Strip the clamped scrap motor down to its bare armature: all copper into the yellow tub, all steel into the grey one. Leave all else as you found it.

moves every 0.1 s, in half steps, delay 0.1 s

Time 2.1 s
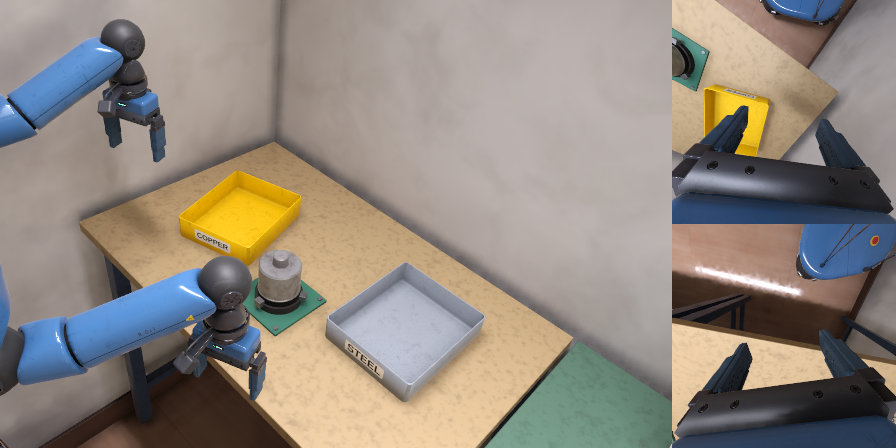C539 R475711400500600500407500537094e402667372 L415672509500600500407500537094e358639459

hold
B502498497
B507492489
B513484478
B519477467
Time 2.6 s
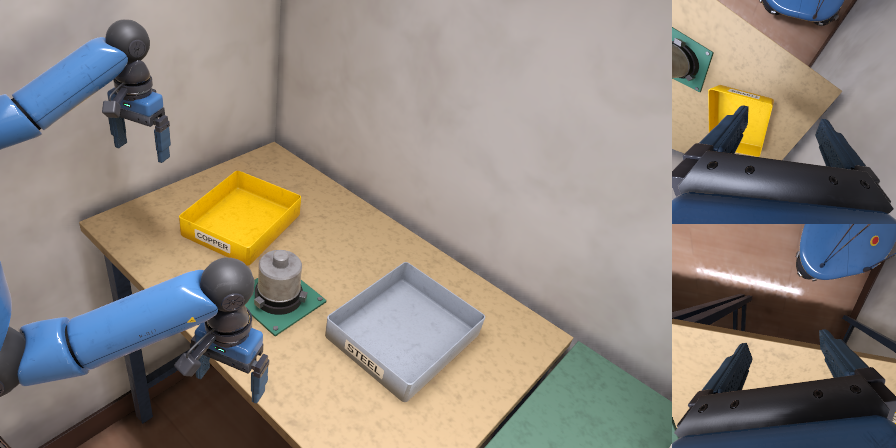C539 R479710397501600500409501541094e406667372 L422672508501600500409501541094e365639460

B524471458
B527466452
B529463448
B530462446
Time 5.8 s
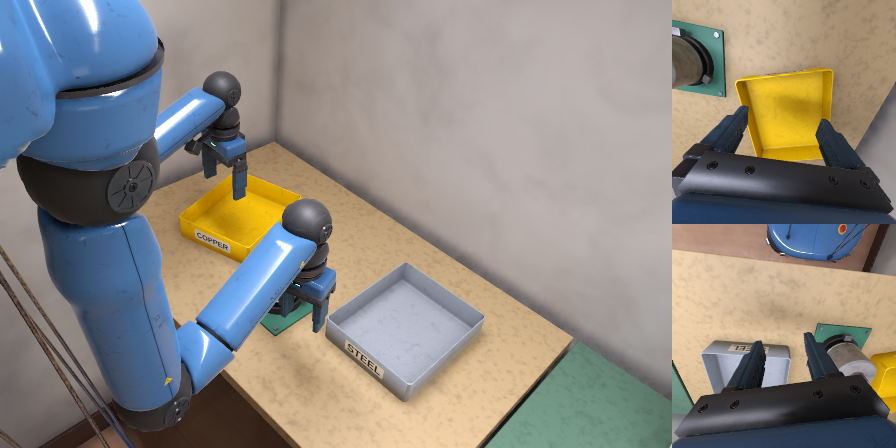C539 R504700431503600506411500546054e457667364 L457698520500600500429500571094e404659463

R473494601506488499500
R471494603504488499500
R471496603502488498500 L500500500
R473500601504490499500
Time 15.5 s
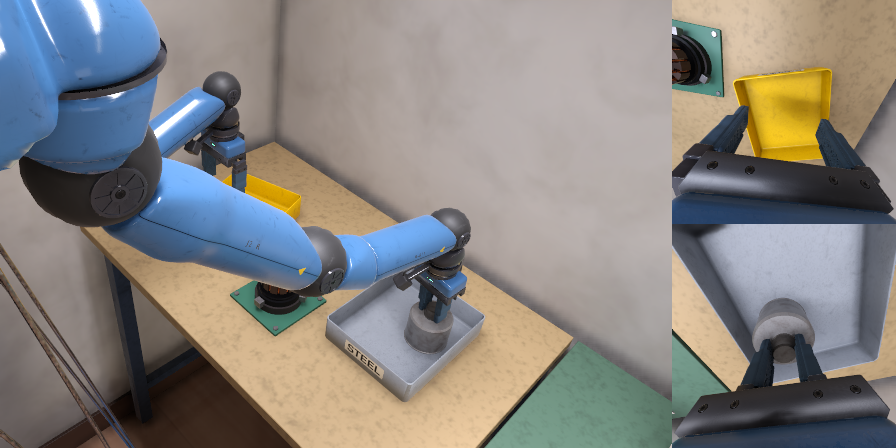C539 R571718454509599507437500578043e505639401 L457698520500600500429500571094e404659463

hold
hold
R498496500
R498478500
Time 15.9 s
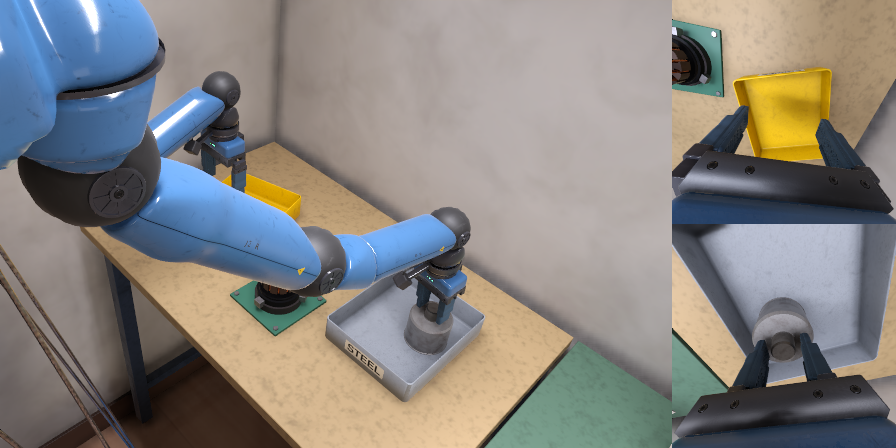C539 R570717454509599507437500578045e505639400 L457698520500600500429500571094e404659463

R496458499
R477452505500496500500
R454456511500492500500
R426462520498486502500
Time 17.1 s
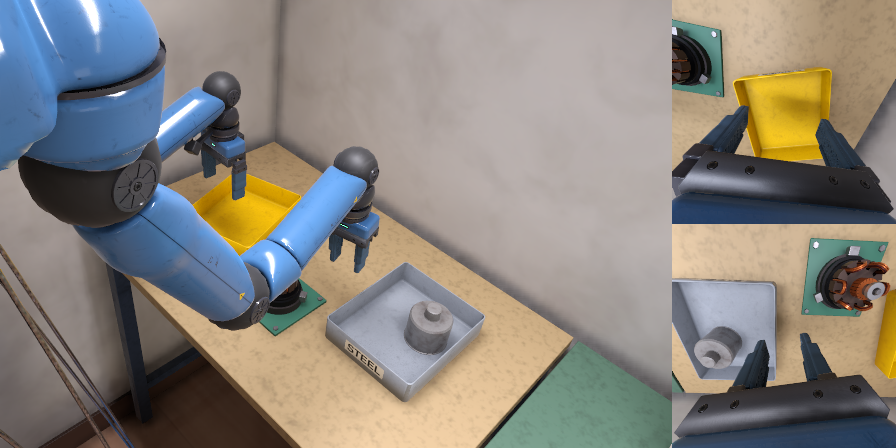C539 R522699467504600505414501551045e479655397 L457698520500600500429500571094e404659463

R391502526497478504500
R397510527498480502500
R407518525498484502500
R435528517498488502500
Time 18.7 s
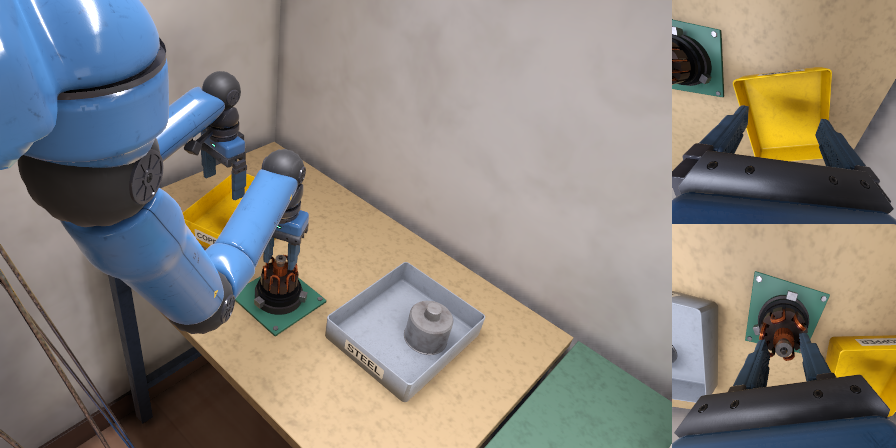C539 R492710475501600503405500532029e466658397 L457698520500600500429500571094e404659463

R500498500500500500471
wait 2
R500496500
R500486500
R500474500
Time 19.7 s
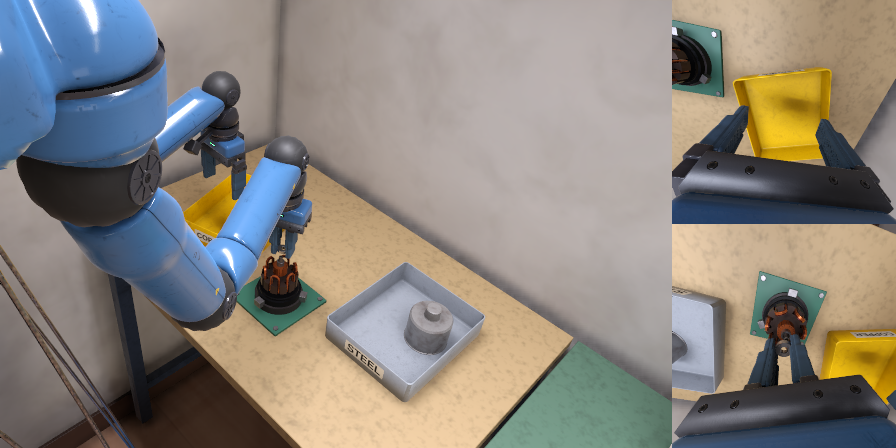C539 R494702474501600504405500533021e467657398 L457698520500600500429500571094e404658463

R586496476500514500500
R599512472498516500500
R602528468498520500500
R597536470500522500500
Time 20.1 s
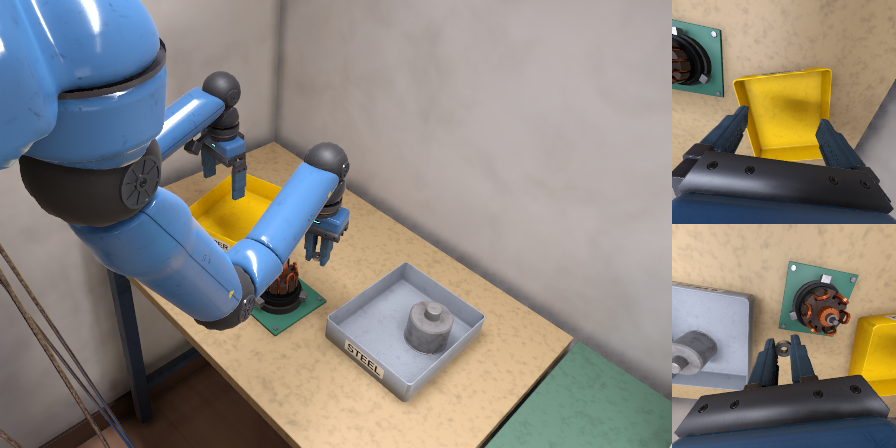C539 R517703468501600503411500545021e476656398 L457698520500600500429500571094e404659463

R591546473500520498500
R587558474500520498500
R578570477500520498500
R567580482500520498500
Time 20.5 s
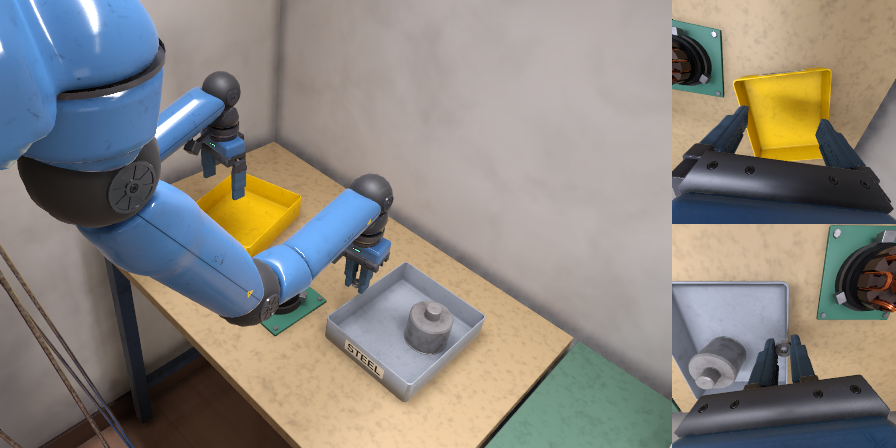C539 R534714462501600502418500557021e483653398 L457698520500600500429500571094e404659463

R546586487502516498500
R527584492502512498500
R513564496500508498500
R502540500
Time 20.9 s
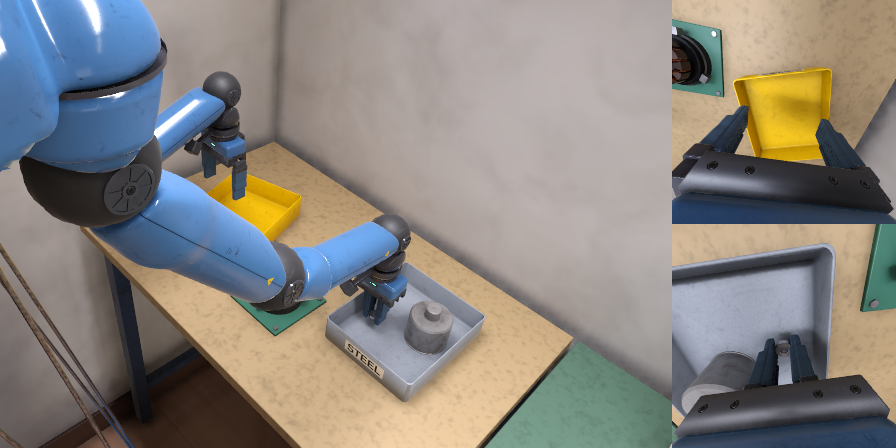C539 R544734459502600502425500567021e492646402 L457698520500600500429500571094e404659463

R498520502
hold
hold
hold
R498498500500500500511
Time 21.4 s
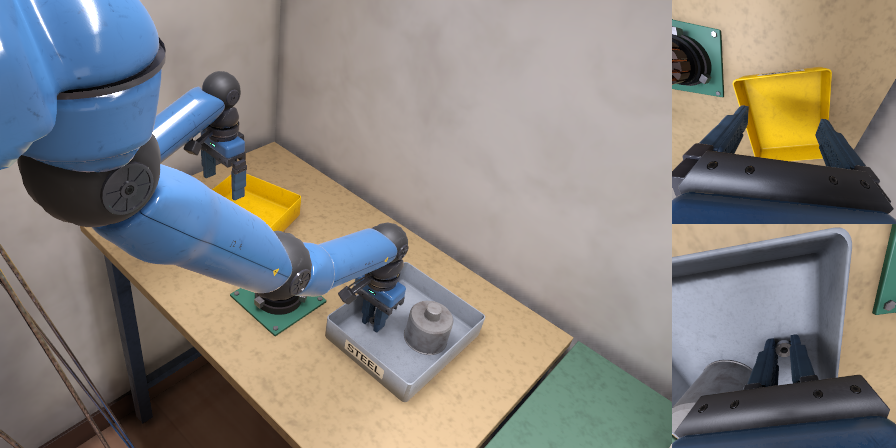C539 R543736460503600502425500567021e493645404 L457698520500600500429500571094e404659463

hold
R500500498
hold
hold
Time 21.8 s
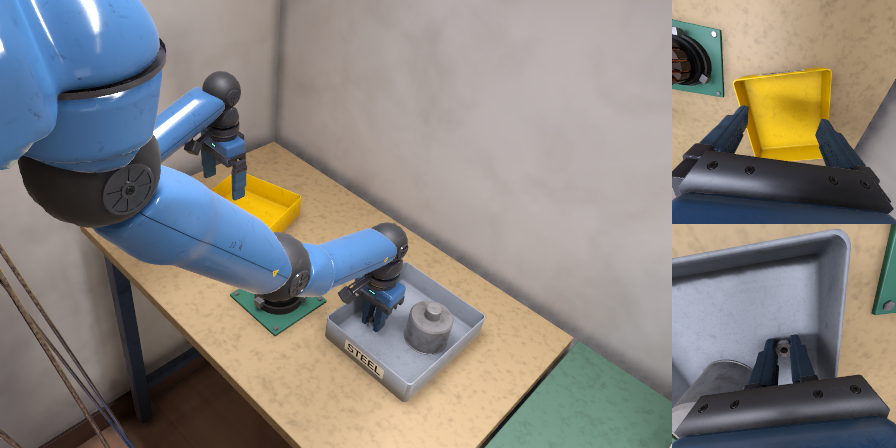C539 R543736460503600502425500567024e493645403 L457698520500600500429500571094e404659463

hold
R500496500
R498474502500498500500
R496450501500496502500
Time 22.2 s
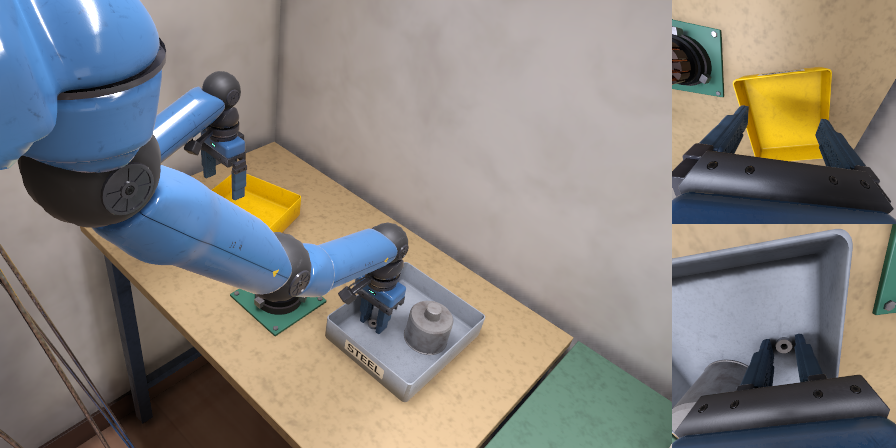C539 R543735460503600502425500567032e492647402 L457698520500600500429500571094e404659463

R488424502500492502500
R477406505500488500500
R462402511498484500500
R445410514498484502500
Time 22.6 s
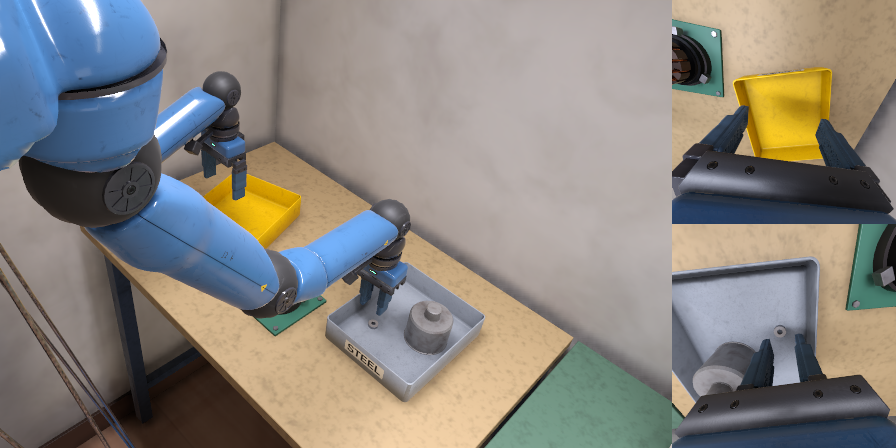C539 R540717461502600503421500561032e486652398 L457698520500600500429500571094e404659463

R430424520498482502500
R418438524498480502500
R407454527498480502500
R401468528498480502500
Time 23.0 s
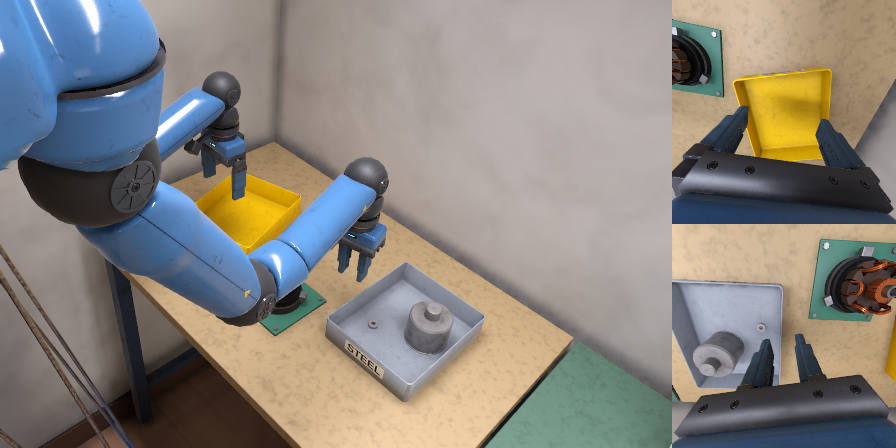C539 R524701465501600502413500549032e478655398 L457698520500600500429500571094e404659463

R399482530498482502500
R399496530498484502500
R407516527498486502500
R422530523500488502500
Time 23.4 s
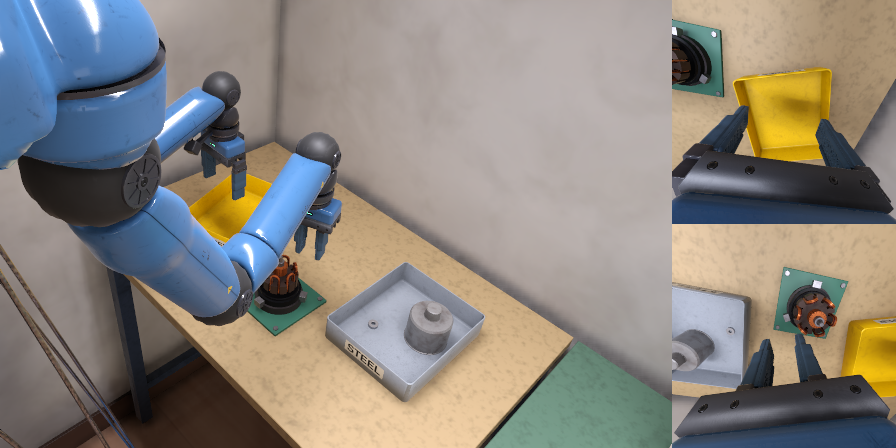C539 R501699472501600500407501537032e470656400 L457698520500600500429500571094e404659463

R452540513500492502500
R481544505
R496540501500498500500
R498532500
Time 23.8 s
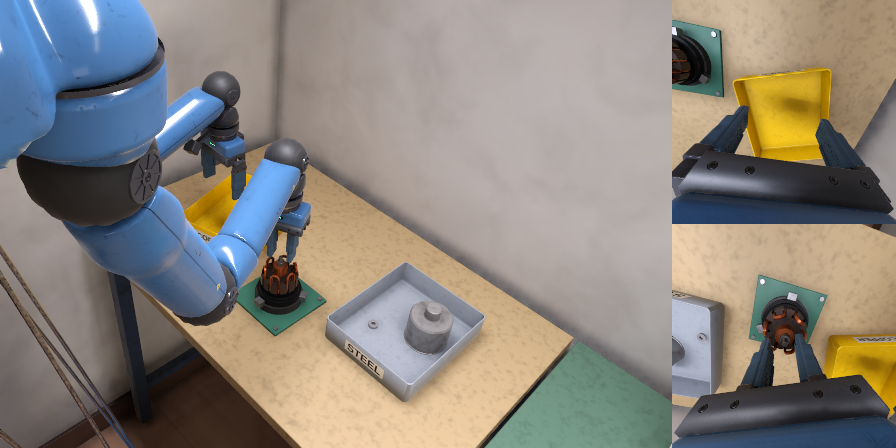C539 R492708474500600499405500532032e467657399 L457698520500600500429500571094e404659463

R500518500
R500506500
hold
hold
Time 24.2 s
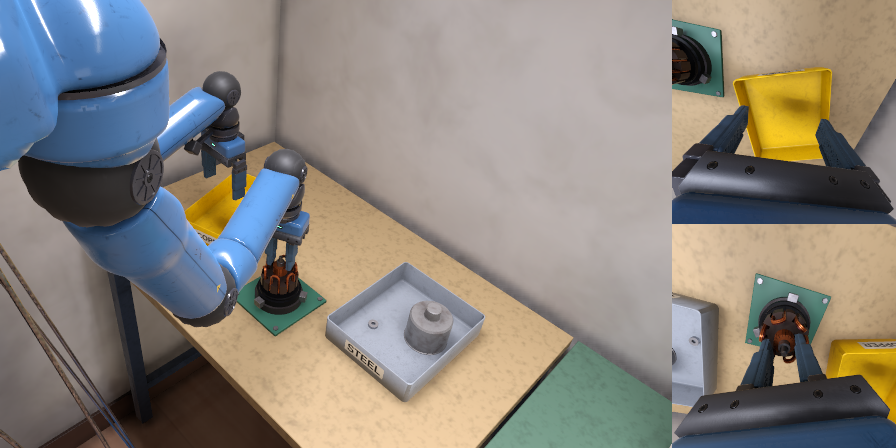C539 R492711475500600499405500532032e467657399 L457698520500600500429500571094e404659463

R500498500502500500469 L500500500500500500460
L500500500500500500460
L500498500500500500460
L500498500500500500460
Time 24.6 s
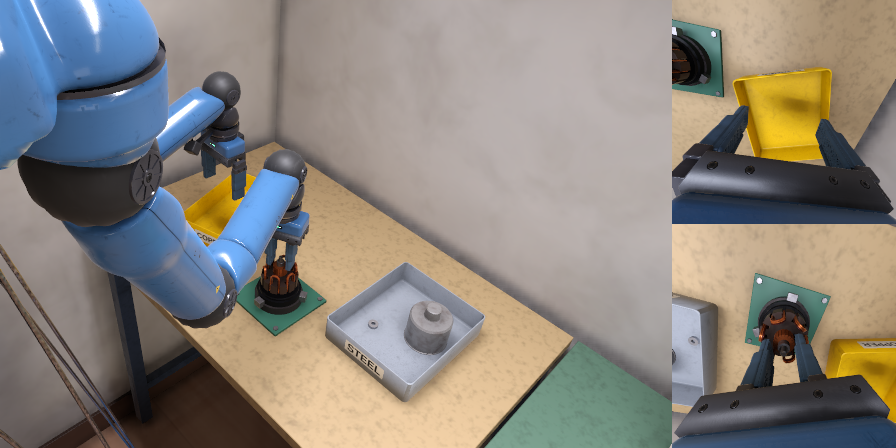C539 R492711475500600500405500532025e467657399 L457698520500600500429500571081e404659463

L500500500500500500460
hold
hold
hold
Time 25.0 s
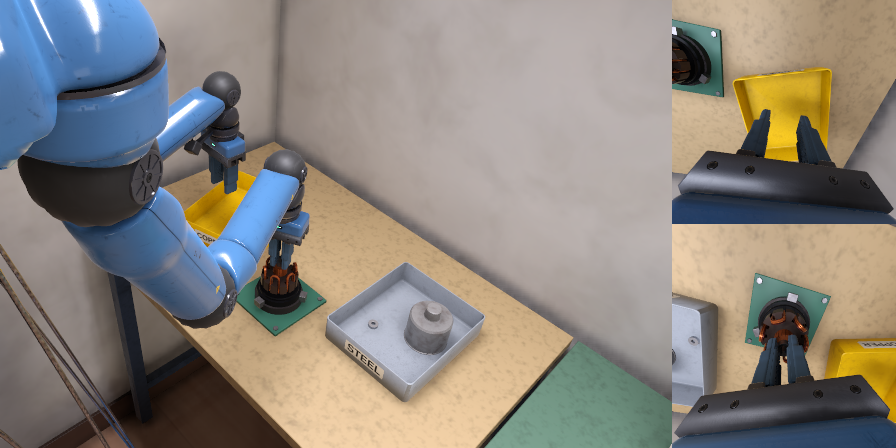C539 R492711475500600500405500532015e467657399 L457698520500600500429500571034e404658464

R500498500
R500488498
R500476498 L503498496500502500500
R500454498 L513492480500508500500
R503450496500502500500 L526490461500516500500
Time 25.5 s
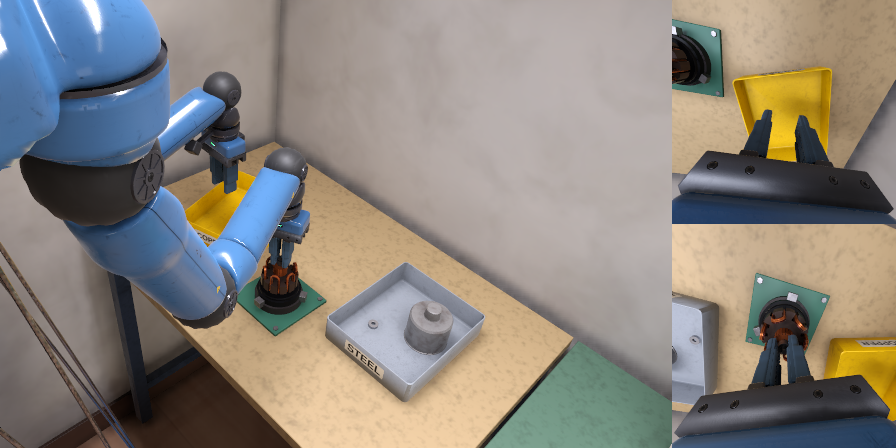C539 R492708475500600500405500532015e467657399 L458698520500600500430500572034e404659463

R518458488500504502500 L538492447500526500500
R537472479500506502500 L545494440500534500500
R564492465500512500500 L547496442500538500500
R584512452498516500500 L544498446500538500500
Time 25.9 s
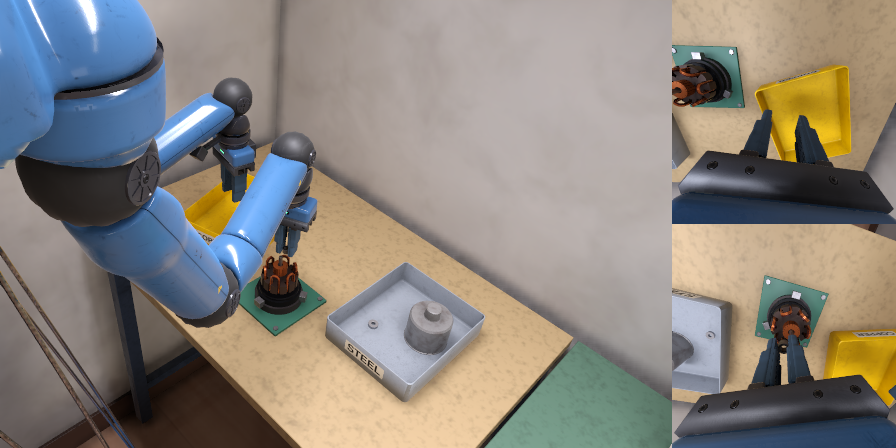C539 R498700471499600501406499535015e470657397 L466696508500600500447500585034e407659459

R588528450500520500500 L540500447500536500500
R586538452500522498500 L538502449500536500500
R582548453500522498500 L538502451498536500500
R577558455500522498500 L538502451498538500500
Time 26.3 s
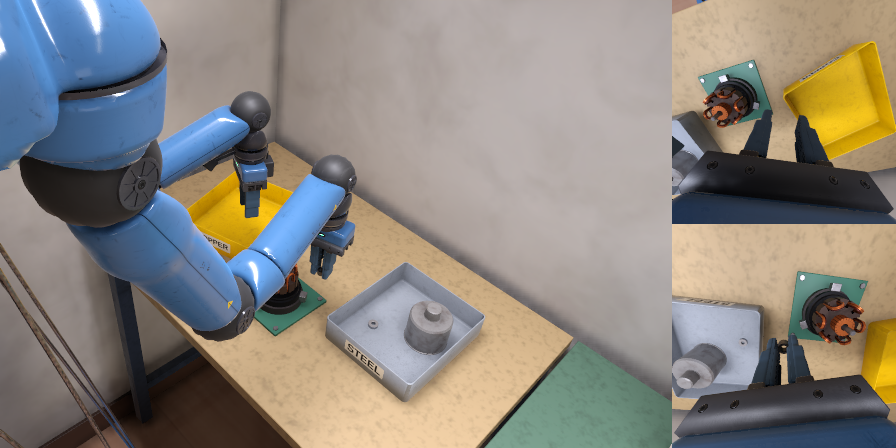C539 R518707460499600500413499549015e476658393 L475697496499600500474499597034e410659455

R571570460500522498500 L540504449500538498500
R560578466500520500500 L542508448500536498500
R542584476500516500500 L542514446500536500500
R526582486500512498500 L542518446500536500500
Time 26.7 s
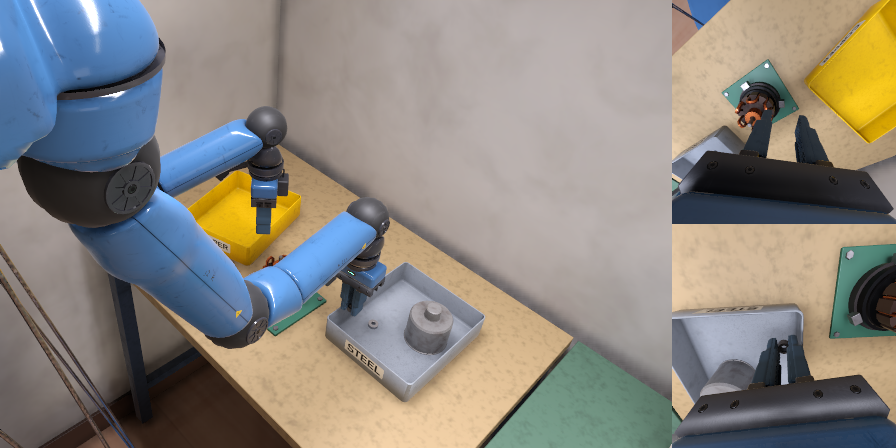C539 R532723452499600500422499563015e482657391 L484698485500600500503500600034e414658452

R513564494500508498500 L536526451498532500500
R502538500 L528534462498524500500
R498518502 L515540480500514500500
L503540494
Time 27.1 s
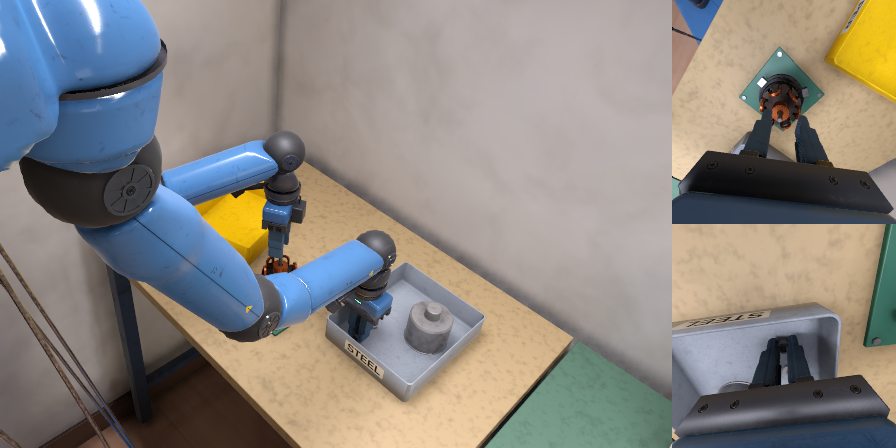C539 R535736450499600500425499566015e484655393 L492705475499600500524500597034e417657449

L498526498
hold
hold
hold
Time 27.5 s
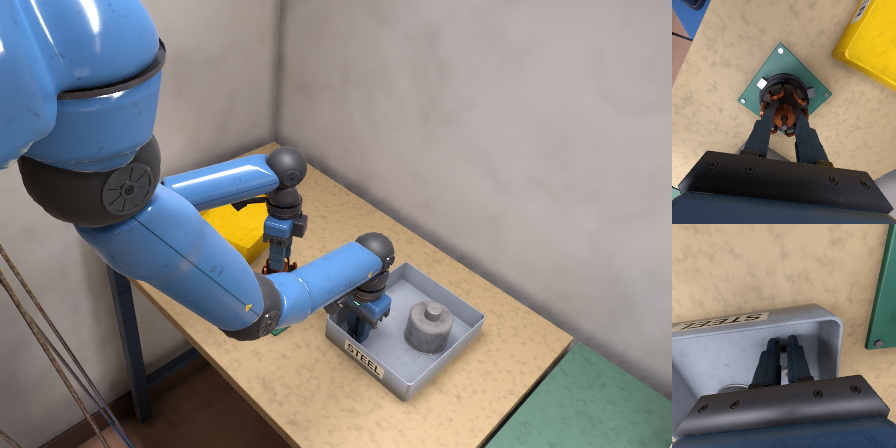C539 R535736451500600500425500566015e484655393 L492710475500600500525500597034e417657449

hold
R500500500500500500516 L500506502500500498500
L500514502
L500518502
L500518500
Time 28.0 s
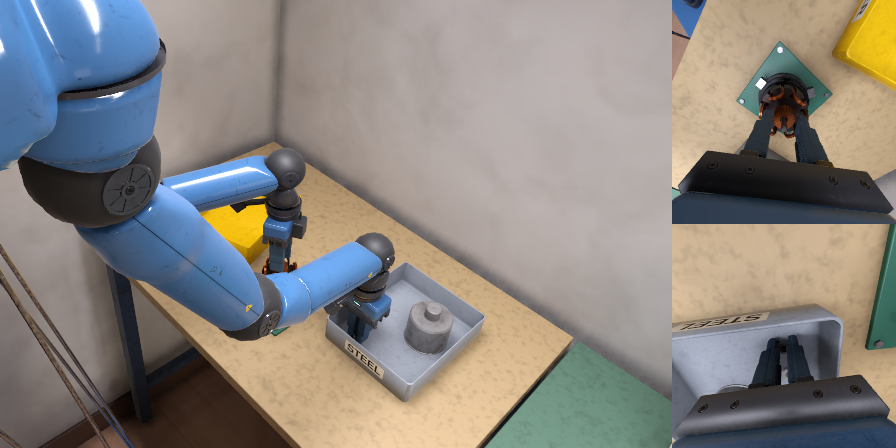C539 R535736451500600500425500566015e484655393 L492712475500600500525500597034e416657449

L500518500
L500516500
L500510500
R498498500
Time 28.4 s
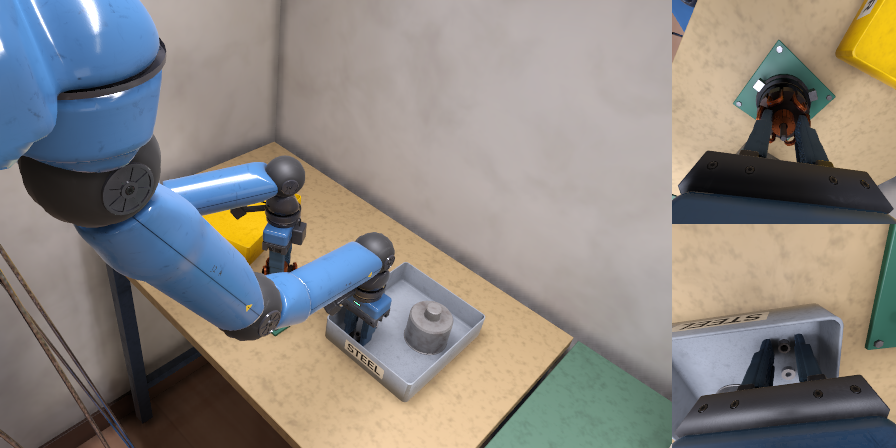C539 R535736451500600500425500566031e484655393 L492715475500600500525500597034e416657449

hold
hold
L500498500500500500466
hold
hold
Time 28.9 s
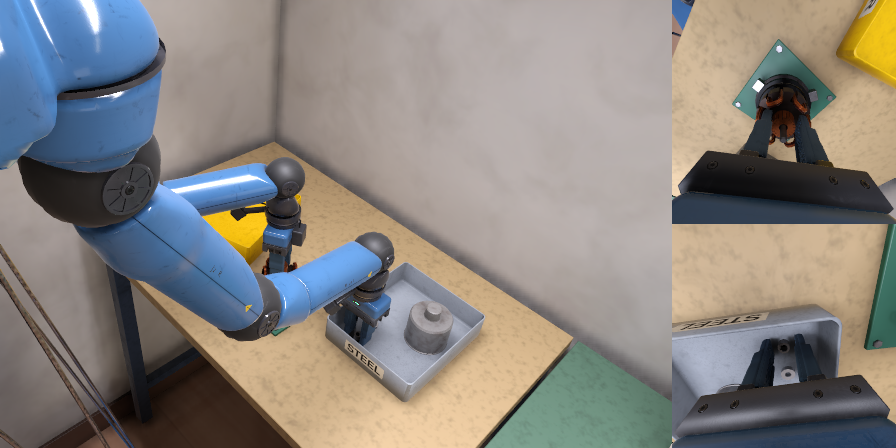C539 R534736451500600500425500566031e484655393 L492716475500600500525500597034e416657449

hold
L500500500
hold
L500498500
L500490500
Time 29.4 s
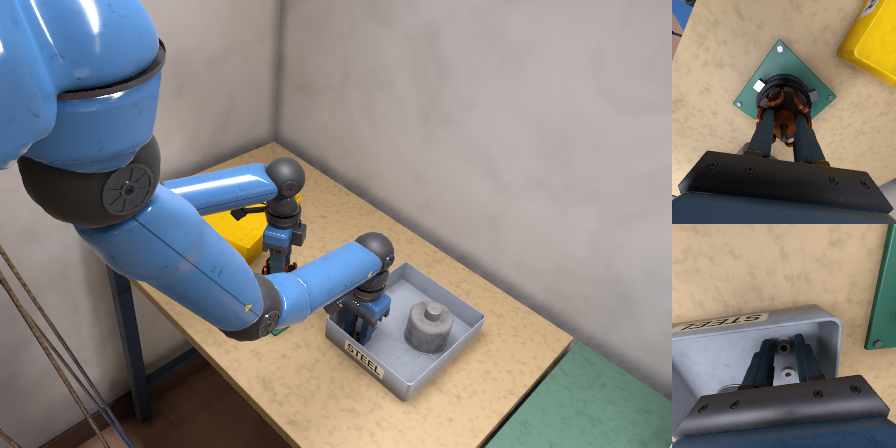C539 R534736451500600500425500566031e484655393 L492716475500600500525500597029e416657449

L500478500
L500456500
L500434500
L496434501
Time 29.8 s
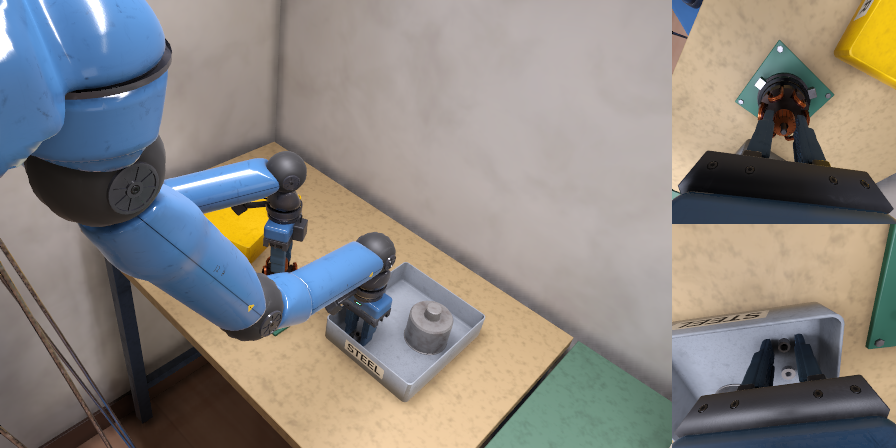C539 R535736451500600500425499566031e484655393 L492709475500600500525500597029e417657449

L493444509500500500500
L484464528
R502498502 L475484549
R502482500 L462506567
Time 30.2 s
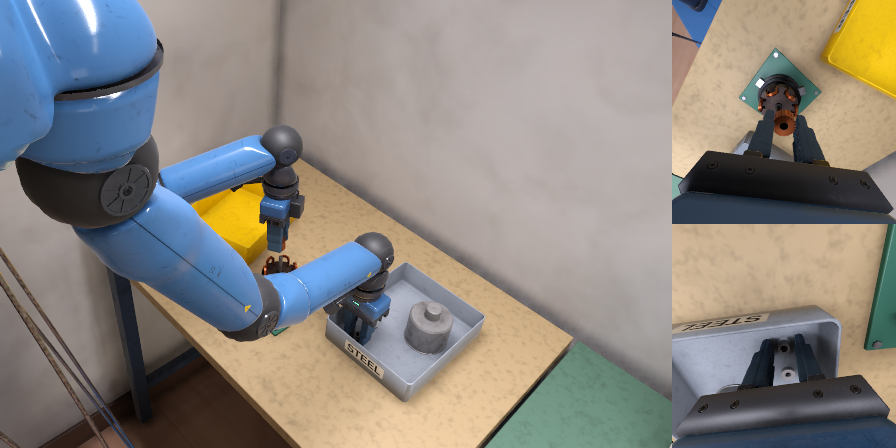C539 R534736451500600500425499566031e484655393 L489700481501600500525500597029e416657451

R503460496500502500500 L452520578
R508438489500506500500 L448532579
R517424480500508500500 L450540576
R528420472500510500500 L455550572
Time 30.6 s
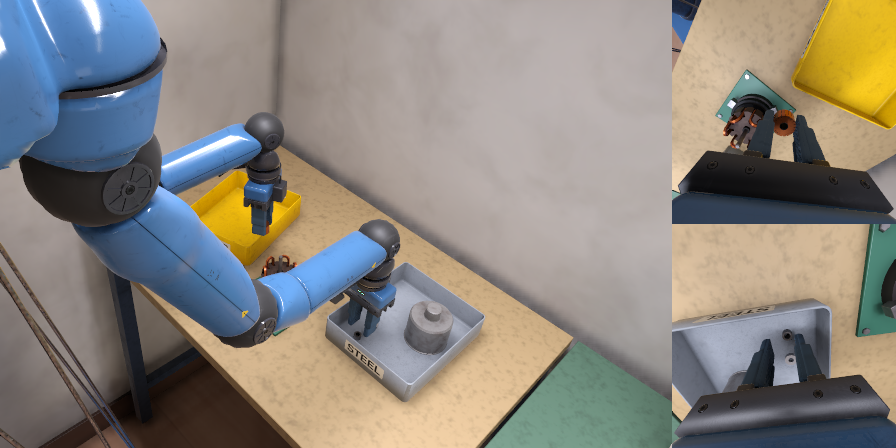C539 R537723448500600501428499569031e482657390 L478707498501600499525500597029e411658456

R535422465500512500500 L460558569
R540428461498514500500 L465566562
R538434463498512500500 L468574552
R531448470500508500500 L476576537
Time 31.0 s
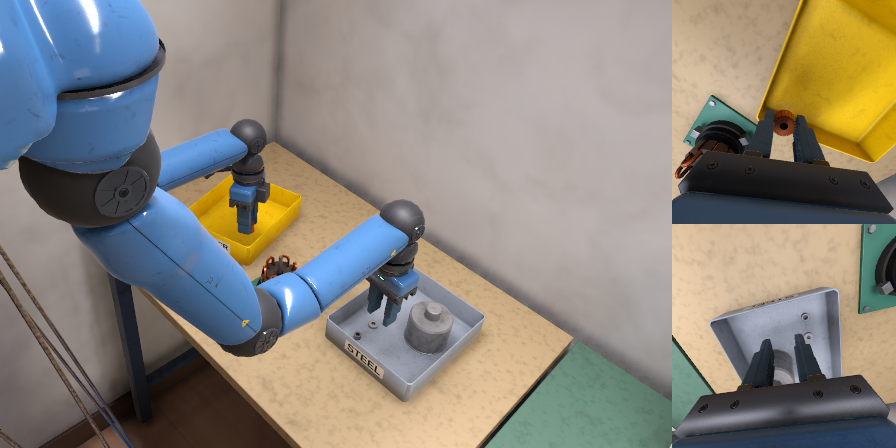C539 R545707441500600501434500576031e485657387 L470722512500600499525501597029e408658461

R519466479 L487572522
R510482489 L495554509
L498534502
L500516500
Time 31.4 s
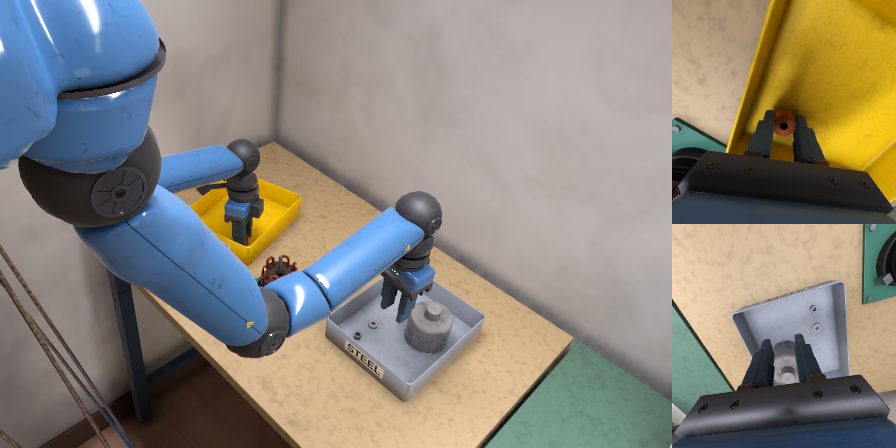C539 R548702438500600501436500577031e487656387 L468735515500600500525500597029e409656464

hold
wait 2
R500500500
hold
L500500498500500500513
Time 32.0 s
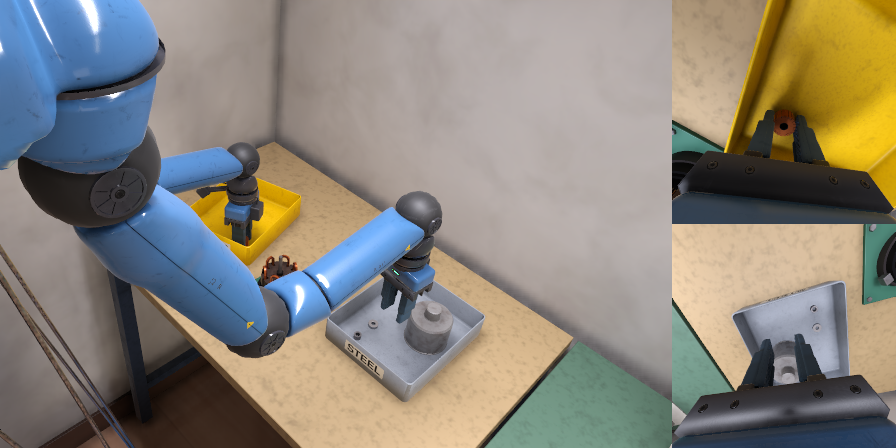C539 R548702438500600501436500576031e487656387 L468735515500600500525500597029e410656464

hold
hold
L500500500
hold
hold
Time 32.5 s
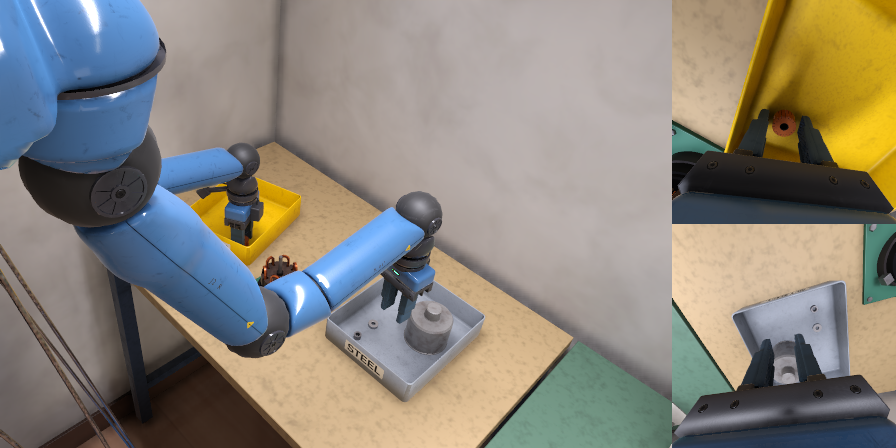C539 R548702438500600501436500576031e487656387 L468735515500600500525500597042e410656464

L500490500
L500472500
L500460500
L498460498
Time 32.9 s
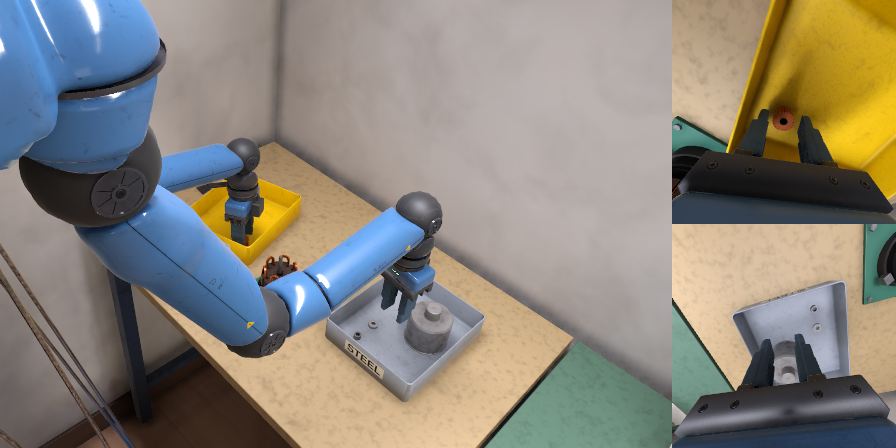C539 R548702438500600501436500576031e487656387 L468730515500600500525500597042e409657463

L498472498
L500486500
hold
hold
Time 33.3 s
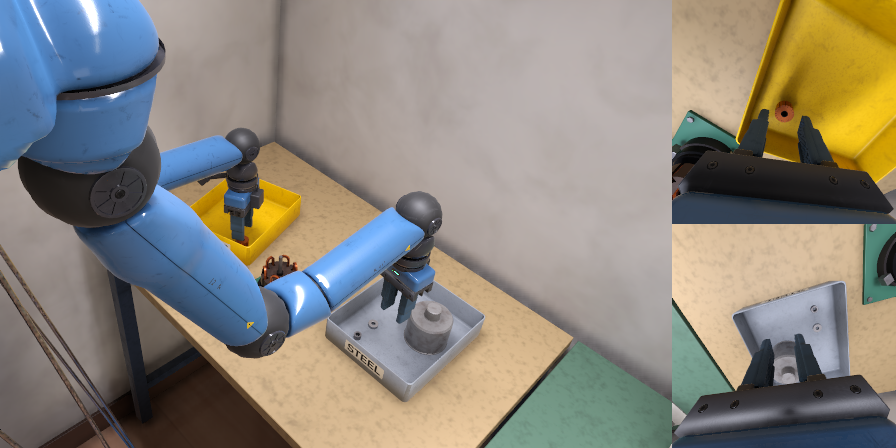C539 R548702438500600501436500576031e487656387 L468726515500600500525500597042e408657463

hold
L500482498500500500474
L505462495
L517448480
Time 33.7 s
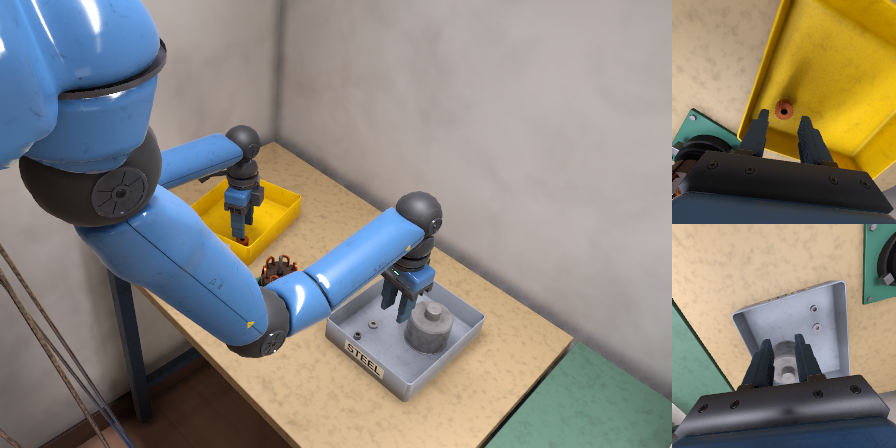C539 R548702438500600501436500576031e487656387 L468723515500600500525500597042e408657462

L530444462
L542446446
L552452435
L557462430
